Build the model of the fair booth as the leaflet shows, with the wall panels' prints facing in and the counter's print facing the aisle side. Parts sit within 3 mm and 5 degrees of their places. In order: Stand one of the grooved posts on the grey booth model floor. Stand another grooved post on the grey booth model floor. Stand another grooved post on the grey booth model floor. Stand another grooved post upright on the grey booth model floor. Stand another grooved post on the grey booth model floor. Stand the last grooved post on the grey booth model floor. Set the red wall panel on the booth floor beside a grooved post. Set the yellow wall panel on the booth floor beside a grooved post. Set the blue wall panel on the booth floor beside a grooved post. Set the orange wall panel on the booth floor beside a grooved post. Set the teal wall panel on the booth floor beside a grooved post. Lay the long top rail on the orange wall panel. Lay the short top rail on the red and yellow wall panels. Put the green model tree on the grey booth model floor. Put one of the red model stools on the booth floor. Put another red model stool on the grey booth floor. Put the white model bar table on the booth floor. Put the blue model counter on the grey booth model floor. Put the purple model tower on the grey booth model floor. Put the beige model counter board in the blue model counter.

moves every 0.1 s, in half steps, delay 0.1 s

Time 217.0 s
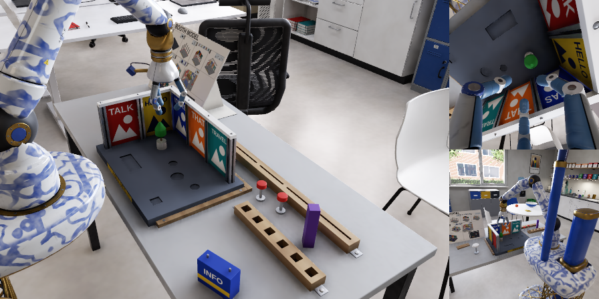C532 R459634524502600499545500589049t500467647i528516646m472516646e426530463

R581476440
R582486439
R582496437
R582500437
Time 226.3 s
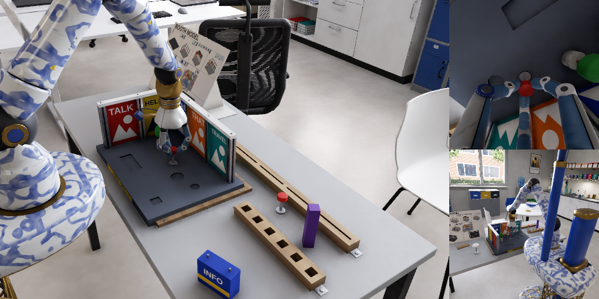C532 R463662506500600501545500589022t500484646i519511646m484510646e435536464

Rt500507497i489495495m511494494
hold
Rt500506498i491496497m509495496
R500500500t500502499i497499499m503498499
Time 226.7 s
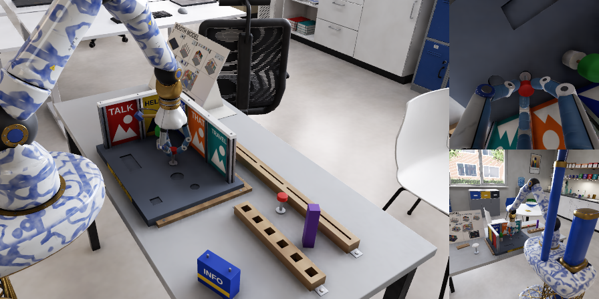C532 R463662506500600501545499589022t500484646i519511646m484510646e435536464

Rt500499500i501500500m499500500
R500500500t500499500i501501500m499501500
R500496500t500498500i501501500m498501500
R500484500t500498500i502501500m498501500
R503466499t500493500i505503500m495503500
R514442493t500487500i510506500m491505500
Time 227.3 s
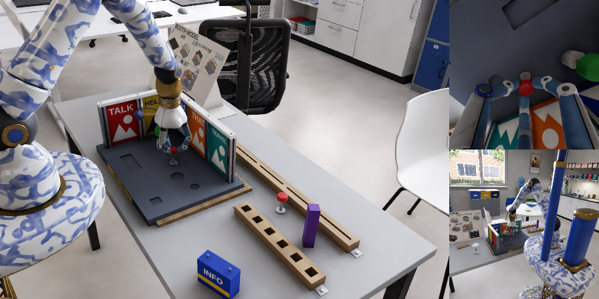C532 R463661506500600501545499589027t500481646i521512646m481511646e435535463

R526426485t500488500m491505500
R538418477t500492500i505503500
R546418472i500500501
R552422468
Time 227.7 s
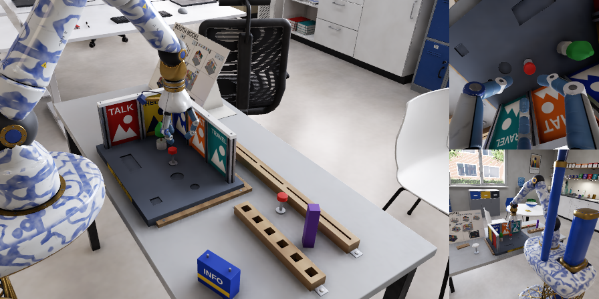C532 R468646503500600501546499589049t500469646i530517646m473516646e431528455

R558428464t500499500
R570446457
R580468453498500499500
R586484449
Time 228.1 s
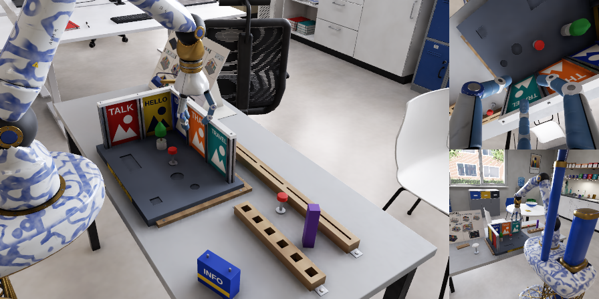C532 R481630494500600501545499589050t500467646i528516647m471517646e430525448

R589494448
R587500447
R586502449
R587504447
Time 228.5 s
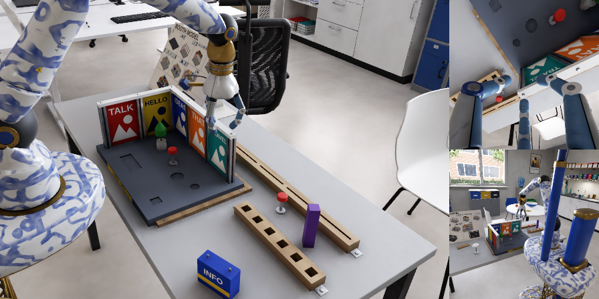C532 R500628483499600500546500589050t500467646i528516647m471517646e439530445

R585510446499500497500
R576532453
R566556460
R563572463
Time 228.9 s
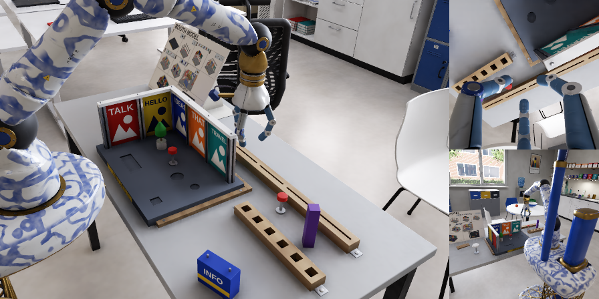C532 R518631472499600500545501589050t500467646i528516647m471517646e450538442

R560576464499500497500
R555574466
R554572468
R546562472
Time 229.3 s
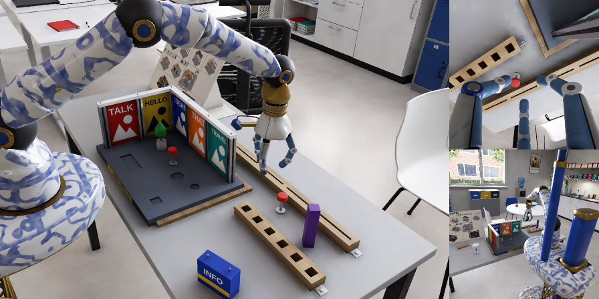C532 R532647464499600499545501589050t500467646i528516647m471517646e462552441

R536548480
R522528489
R511514494
R503506497
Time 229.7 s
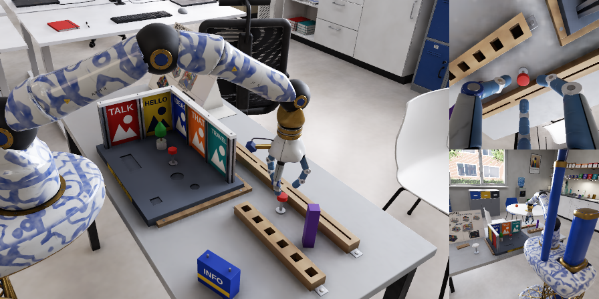C532 R540658459499600499545501589050t500467646i528516647m471517646e468563439

hold
hold
hold
hold
R500512500t500504500i495497499m504498500
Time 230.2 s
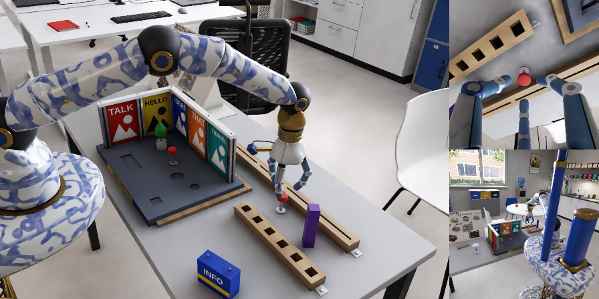C532 R540659459500600499545501589050t500467646i528516647m471517646e468563439

R500524500
R500530500t500504500i495497500m504497500
R499530502498500499500t500504500i496498500m504497500
R499522502t500504500i496498500m504497500
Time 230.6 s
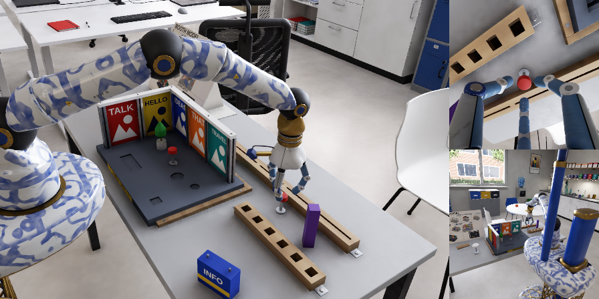C532 R540663459500600499545501589041t500471646i524514646m475515646e469566440

R500512500t500504500i496498500m504498500
R501506498t500504500i496498500m504498500
Rt500504500i496498500m504498500
Rt500504500i496497500m504498500
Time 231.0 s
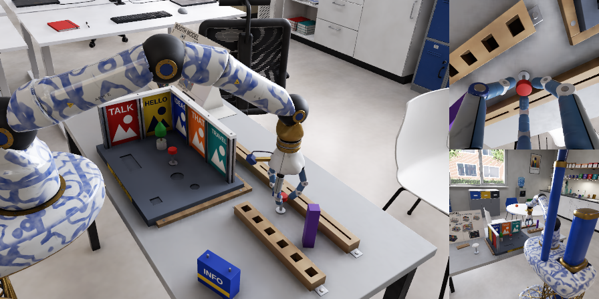C532 R540667459500600498545501589032t500476646i520512647m479512646e470568440

Rt500504500i496497500m504498500
Rt500504500i496497500m504498500
Rt500501500i499499500m501499500
Rt500504498i494496497m506496497
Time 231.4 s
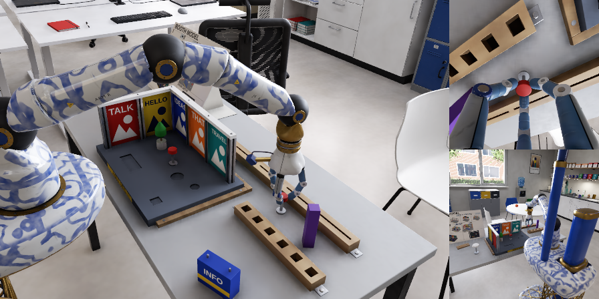C532 R540667459500600498545501589024t500479647i517510647m483510647e470568440

Rt500508496i488493493m511494494
Rt500511495i485492492m514492493
Ri486493492
Ri487493493
Rt500507498i491495496m508495496
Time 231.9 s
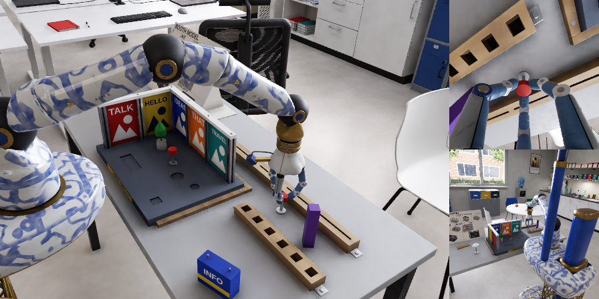C532 R540667459500600498545501589022t500480646i515509646m484509646e470568440

R500498500t500507497
R500492500
R500488500
R498488499
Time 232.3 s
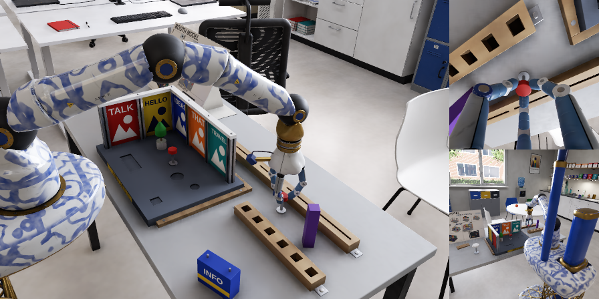C532 R540666459500600498545501589022t500480646i516509646m483509646e470567440

R498488499
R500488500
R500488500
hold
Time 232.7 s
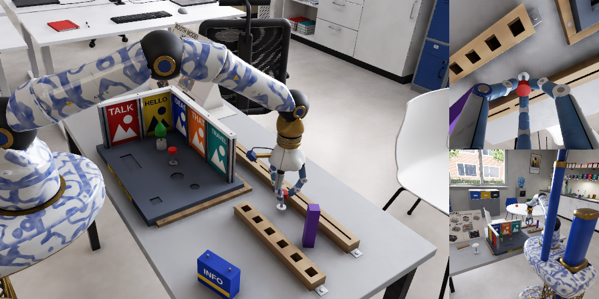C532 R540663459501600498545501589022t500480646i515509646m483509646e469566440

hold
hold
R492484503
R480464507
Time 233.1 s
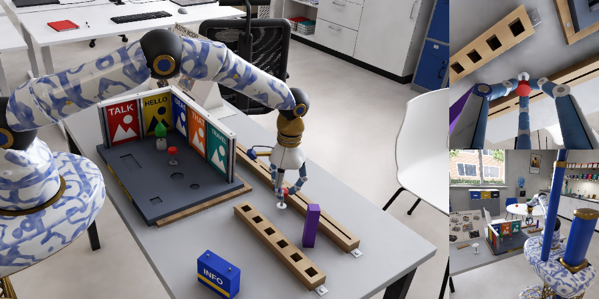C532 R540663459500600498545501589022t500480646i515509646m483509646e469565440

R458448513
R438438520499500502500
R427428524i491494495m510495495
R425426525501500503500t500508496i489493494m511494494
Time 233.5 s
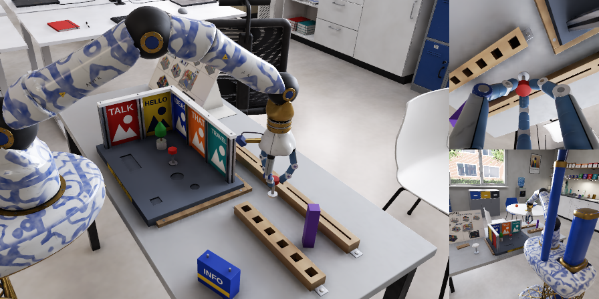C532 R532652461501600498545501589022t500480646i515509646m483509646e462553440

R423426524t500509496i488492493m512493494
R423434524t500510496i487492493m512493494
R419458527
R414488530i487493493
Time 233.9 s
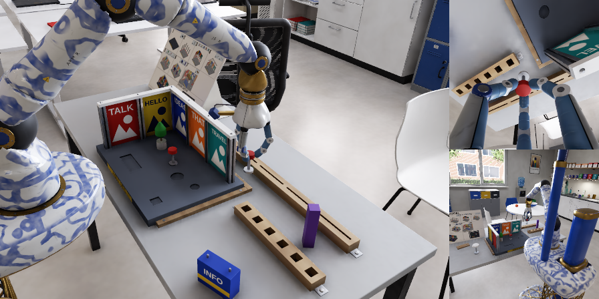C532 R515637467501600499545501589022t500480646i516508646m484509646e448536440

R415524528e469476502
R418552527e484490507
R420564525500500504500e491498518
R422564526
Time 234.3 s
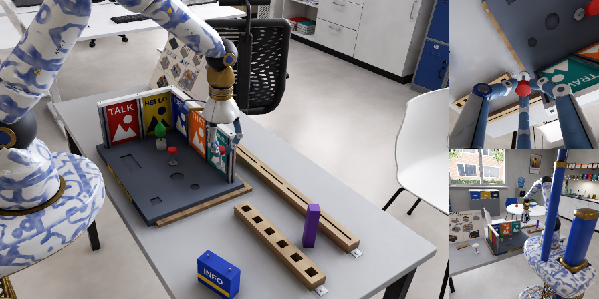C532 R497641473500600499546501589022t500480646i515509646m484509646e440530441

R435556521
R453546515
R473532508
R490518502t500509496i489494494m510494495
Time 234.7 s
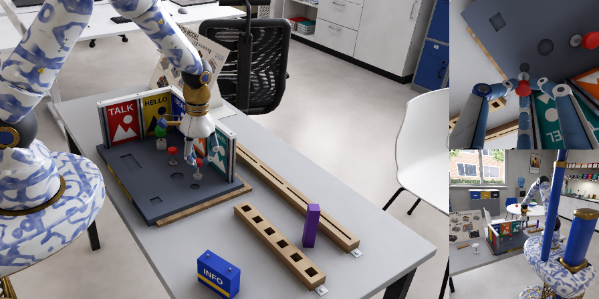C532 R483654478499600499545501589022t500480646i515509646m484509646e439531447

Rt500507497i491495495m509495496
Ri492495496m508495496
hold
R500500500
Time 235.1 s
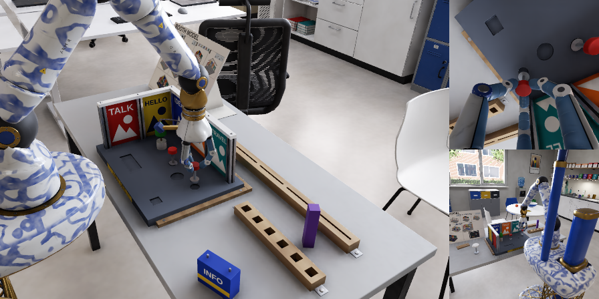C532 R481656478499600499545501589022t500480646i516509646m484509646e440531447

hold
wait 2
R498510499
R499518497498500499500
R501520498
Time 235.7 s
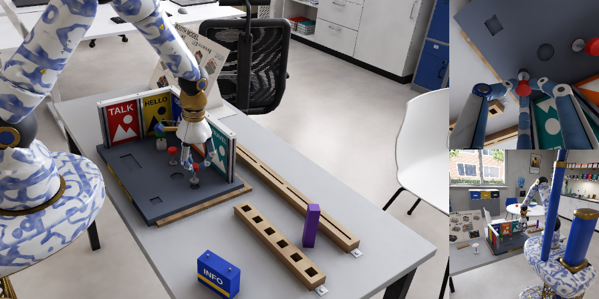C532 R481658478499600499545502589022t500480646i516509646m484509646e441532448

R499516502
R499512502
R500512500
R501510498
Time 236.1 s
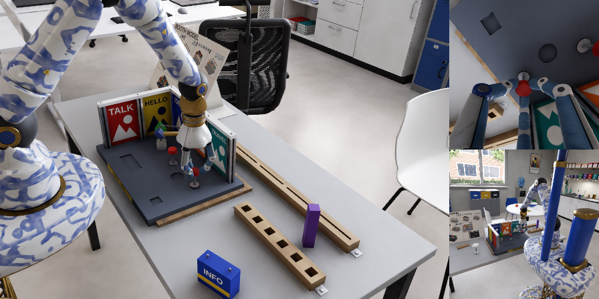C532 R481661478499600498545502589022t500480646i516509646m484509646e442534449

R501508498
R500504500
Rt500508497i490495495m508494496
Rt500509496i489494494m510493495
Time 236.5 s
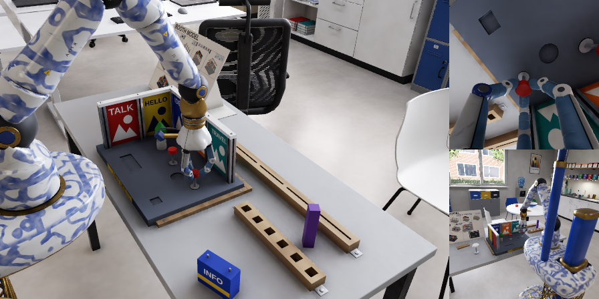C532 R481662478499600498545502589022t500480646i516509646m484509646e443535450

Rt500510496i488493494m511493495
Rt500508497i490494496m509494496
Rt500503499i497498499m503498499
R500500500t500499500i501500500m499500500
Rt500498500i501501500m499501500
R500498500t500498500i502501500m498501500
R500484500t500498500i502501500m498501500
R496466505t500495500i506504500m495503500
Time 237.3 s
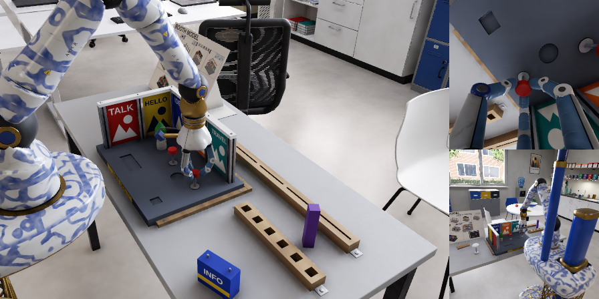C532 R481662478499600498545502589026t500478646i517510647m482510646e443534450

R479452526t500489500i511506500m490506500
R460444549t500485500i514509500m486508500
R447448565t500483500i516509500m484509500
R440456573500500500500t500489500
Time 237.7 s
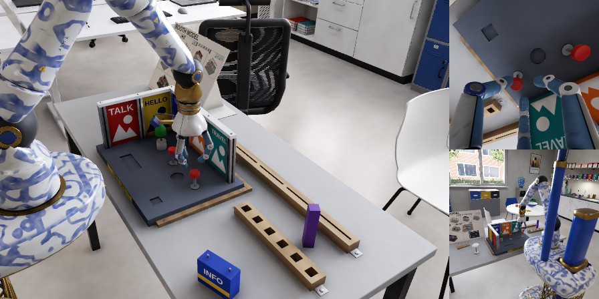C532 R477653484500600498545502589047t500467647i527515647m473515646e436529449

R438462576i507504500
R437460578
R437460578
R438460576
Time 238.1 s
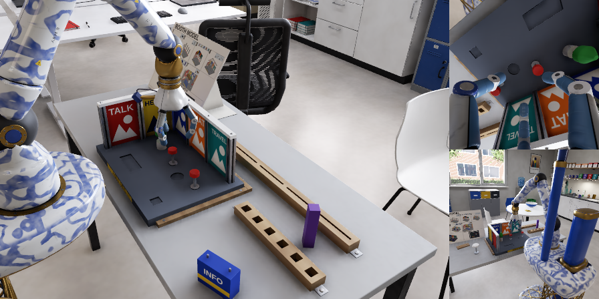C532 R463643501500600498545501589071t500456646i538521647m462521646e426526454

R438462576
R438462576
R438462576502500501500
R437464578
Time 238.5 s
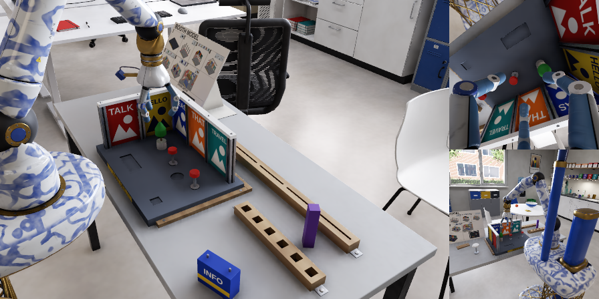C532 R450634518500600498545501589072t500456646i538522647m462522646e420525459

R435474579
R434486581
R433496583
R433500583
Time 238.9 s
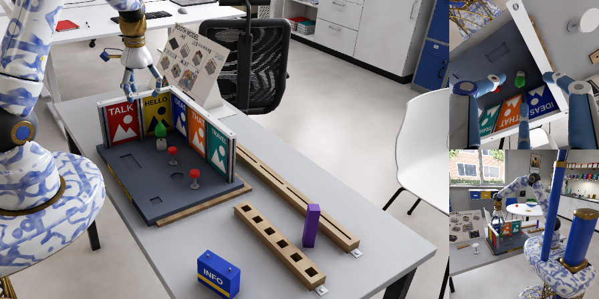C532 R436628535501600499546501589072t500456646i538522647m462522646e416528467

R435512579503500499500
R439526574
R443546570
R450564564
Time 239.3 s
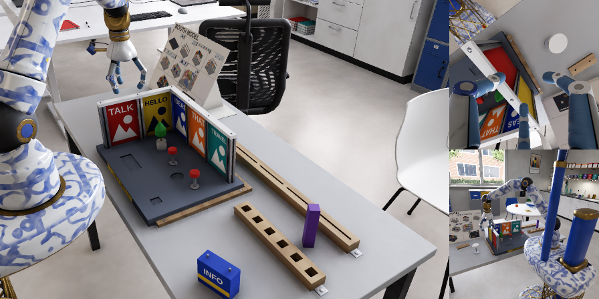C532 R421631553501600499546500589072t500456646i538522647m462522646e412536480

R453570563
R453568561
R460558550
R469548539
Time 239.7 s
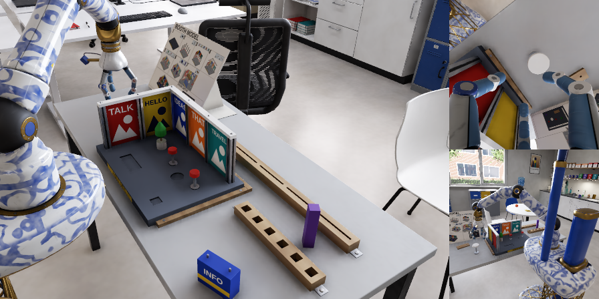C532 R410645568502600499545500589072t500456646i538522647m462522646e408550494

R480532527
R490516513
hold
R500500500
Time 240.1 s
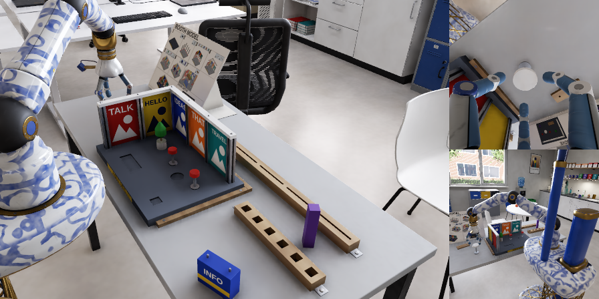C532 R405653574502600499545500589072t500456646i538522647m462522646e405558500

hold
hold
hold
R502512501t500505500i496498500m504498500
R501524503
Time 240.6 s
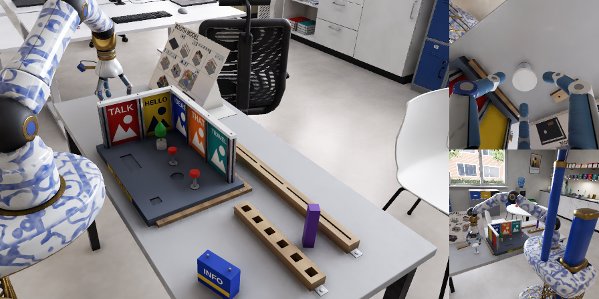C532 R405653574502600500545499589072t500456647i538522647m462522646e405558499

R501528503t500505500i496498500m504498500
R500528500t500505500i496497500m504498500
R500522500t500505500i496497500m504498500
R500514500t500505500i495497500m504498500
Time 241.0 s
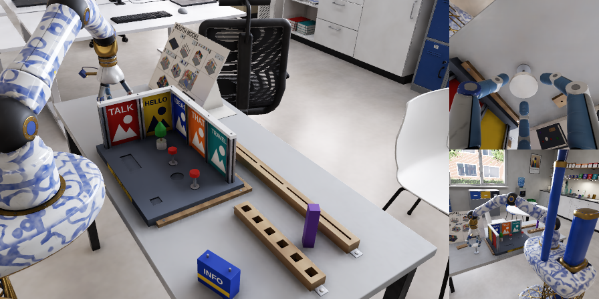C532 R405659574502600500545499589060t500463647i533519647m467519646e405561501

Rt500505500i495498500m504498500
Rt500505500i495498500m504498500
Rt500505500i495498500m504498500
Rt500502500i495497500m504498500
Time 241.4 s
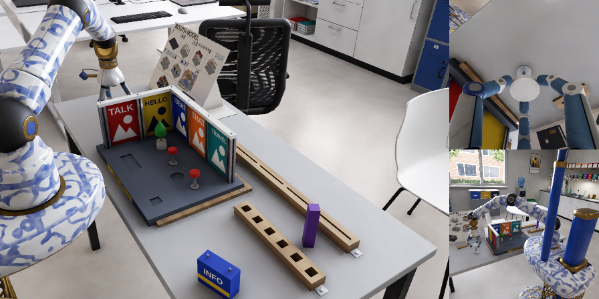C532 R405661575502600500545499589049t500469647i528517647m471517646e405562502

Rt500502499i497498499m502499499
Rt500506498i492495497m507496498
Rt500511496i487492494m512493495
Rt500512496i486491494m514492495
hold
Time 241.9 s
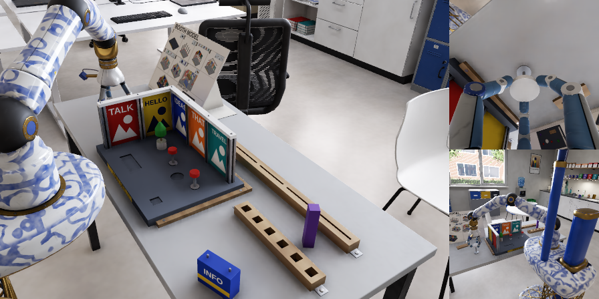C532 R405661575502600500545499589046t500470646i527516647m472516646e405562502

Ri487492495
hold
R500494500
R500488500
R500486500
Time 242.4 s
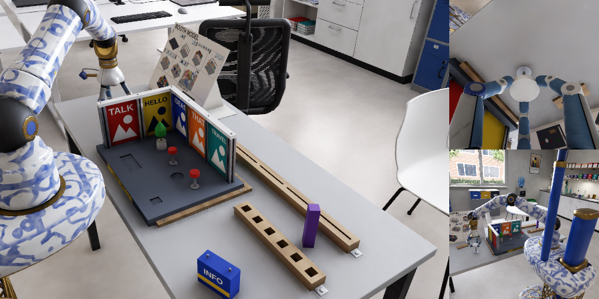C532 R405660575502600500545499589046t500470646i526515646m472516646e405562501

R501486498
R501488498
R500490500
R500492500
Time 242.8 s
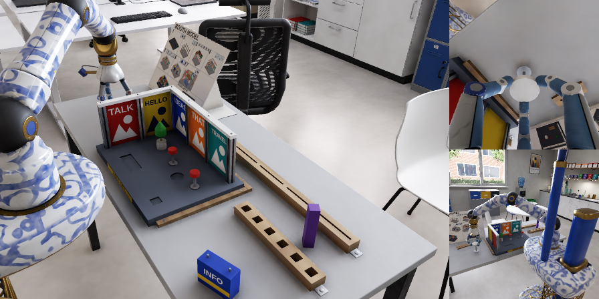C532 R405657574502600500545499589046t500470646i526515646m472516646e405560501

R500496500
hold
hold
R504482495
R508462490
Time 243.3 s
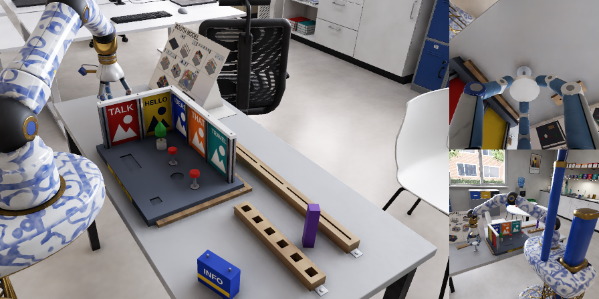C532 R405657575502600500545499589046t500470646i526515646m472516646e405560501

R516440476
R525424467
R529414460
R533410457
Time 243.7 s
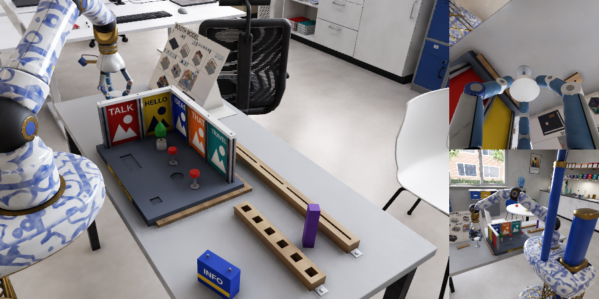C532 R409644570502600501545499589046t500470646i526515646m472516646e407551495

R534408455
R533408457
R531410457
R532412455
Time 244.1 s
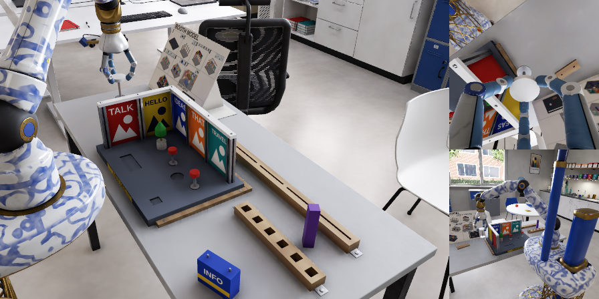C532 R416625560502600501546499589046t500470646i526515646m472516646e409538483

R540426445
R551444434
R557470424
R562492417
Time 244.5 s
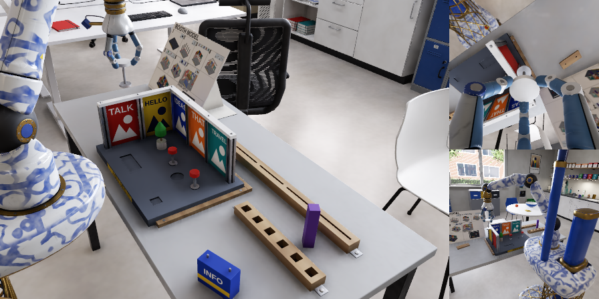C532 R424609548501600501546499589046t500470646i526515646m472516646e410528470

R563506416
R561516419
R561530421
R557544424
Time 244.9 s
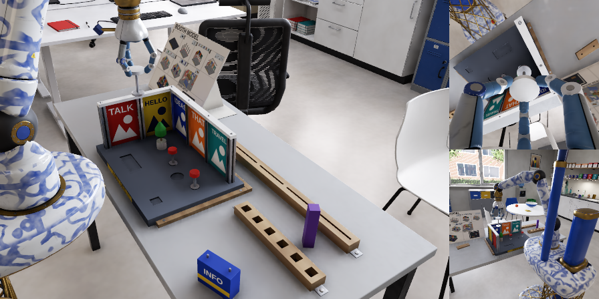C532 R438610530501600501546499589046t500470646i526515646m472516646e411522457

R554550427
R554550427
R557550426501500498500
R557550426
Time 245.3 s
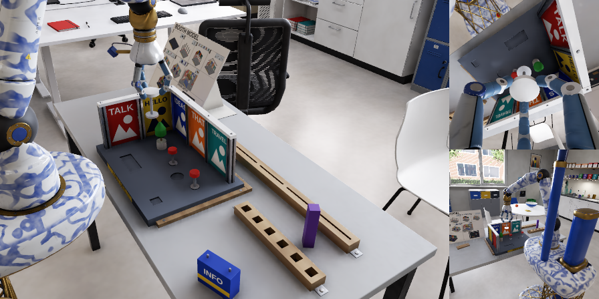C532 R450620514501600500545500589046t500470646i526515646m472516646e413520451

R554550427
R551552430
R544564440
R535574452
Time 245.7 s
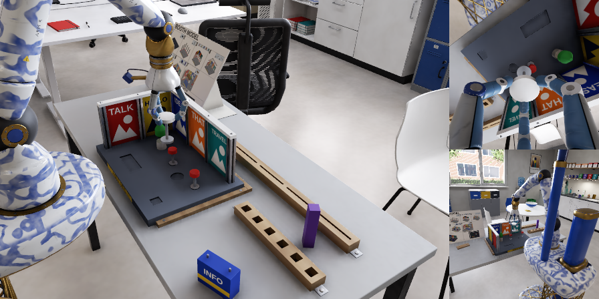C532 R462632498501600501545499589046t500470646i526515646m472516646e418521448

R524570469
R511558485i487493495m513491495
R503538493
R501520498
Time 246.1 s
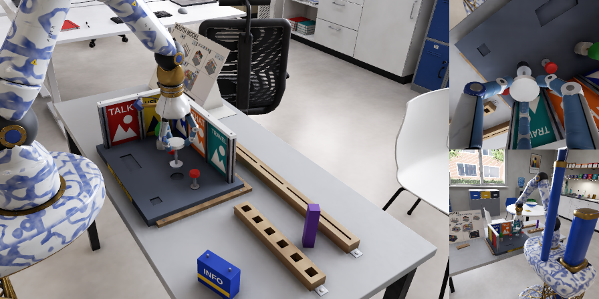C532 R467647490501600500545499589046t500470646i526515646m472516646e427525451

hold
R500500500
hold
hold
R500500500
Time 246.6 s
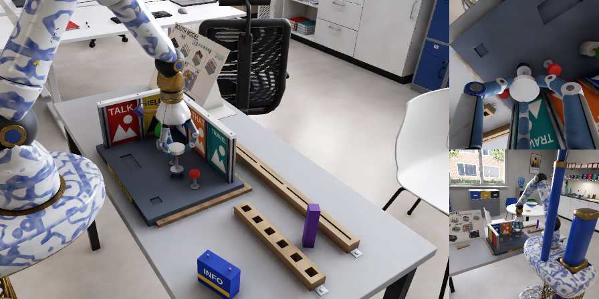C532 R467650490501600500545499589046t500470646i526516646m472515646e428526452

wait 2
R501510498
R501520498
R503520499
R500516500
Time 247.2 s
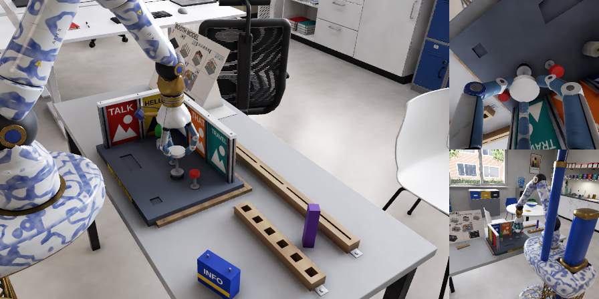C532 R468653490501600500545499589046t500470646i526516646m472515646e430527453

R500512500
R500510500m514493495
R500510500
R500508500
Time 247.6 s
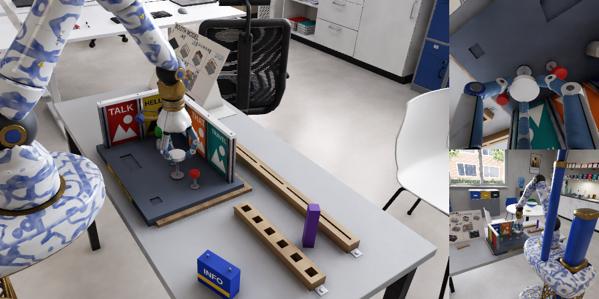C532 R468656490501600500545499589046t500470646i526516646m472516646e431529455

R500504500
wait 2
Rt500505498i493496498m507496498
R500502500t500499500i499500500m500500501
Ri501500500m499500500
R500498500t500499500i501501500m499501500
R501484498t500498500i502501500m498501500
